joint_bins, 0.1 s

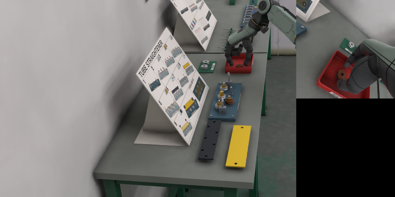R joints 44 19 86 29 -83 -52, 563 -313 880, 0 0 -100, 99 17 0, 23, tips 19 28 149, 19 87 150, 8 53 85, -13 48 79. Torso joints 713. Base. Camera 36 1573 1749, 41 -79 -46, -91 -41 -11

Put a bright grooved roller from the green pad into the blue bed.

128 129 132 128 123 131 49 128 128 128 128 128 128 128 128 128 128 128 128 128 128 128 128
